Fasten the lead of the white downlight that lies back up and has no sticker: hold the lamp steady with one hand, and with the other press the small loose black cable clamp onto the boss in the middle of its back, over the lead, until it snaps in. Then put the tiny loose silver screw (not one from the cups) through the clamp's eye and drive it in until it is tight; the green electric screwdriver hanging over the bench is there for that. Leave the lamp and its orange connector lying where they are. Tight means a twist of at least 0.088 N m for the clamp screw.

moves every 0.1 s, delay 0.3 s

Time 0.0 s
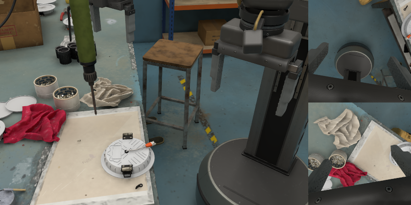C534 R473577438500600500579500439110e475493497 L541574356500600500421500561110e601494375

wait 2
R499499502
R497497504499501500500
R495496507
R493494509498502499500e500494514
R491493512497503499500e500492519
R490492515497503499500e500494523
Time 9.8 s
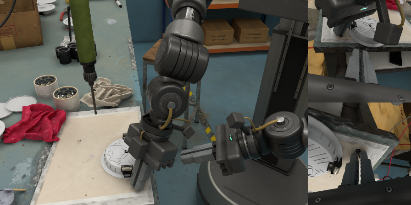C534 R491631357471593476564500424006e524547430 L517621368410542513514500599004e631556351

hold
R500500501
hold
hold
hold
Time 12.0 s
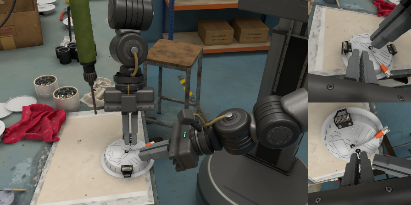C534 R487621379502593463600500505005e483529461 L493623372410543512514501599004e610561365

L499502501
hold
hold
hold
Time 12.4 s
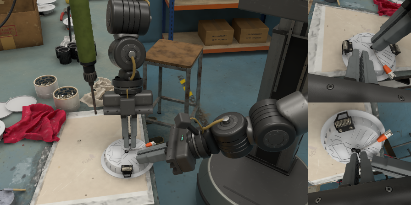C534 R486623379502593462600500505005e483530461 L492624372410542512514501599004e608562366

hold
L500502500
L500504500
L501504500
L501505500
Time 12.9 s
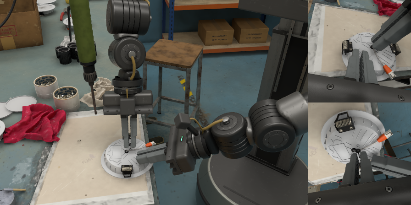C534 R486623379502593462600500504005e483530461 L492625372410542512514501599004e608563366

hold
hold
hold
R500502499
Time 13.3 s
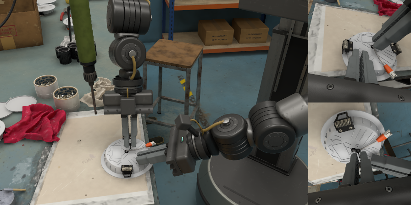C534 R487622379502593462600500504005e483530461 L492625372410541512514501599004e608564367

R500504499 L501506500
R499505499
R499505499 L501505501
R499505499
R499504499
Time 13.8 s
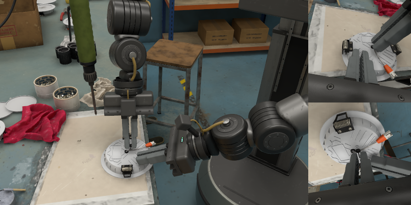C534 R487624379502593462600500504005e483531460 L492625372410541512514501599004e608564367

R500503500
R500503500
R500504500
R499504500
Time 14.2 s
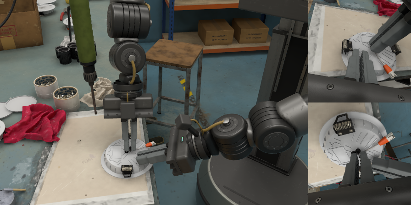C534 R487625379502593462600500504005e484532460 L492625372410541512514501599004e609564367

Re501498497
hold
hold
hold
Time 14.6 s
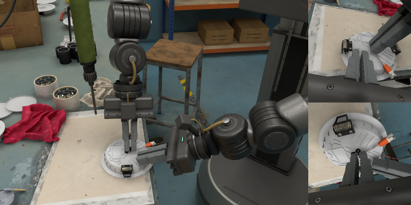C534 R487625379502593462600500504005e484531460 L492625372410541512514501599004e608564367

R499503500
L500505499
R499502499
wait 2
R499502500500500500510
R499502500500500500507
hold
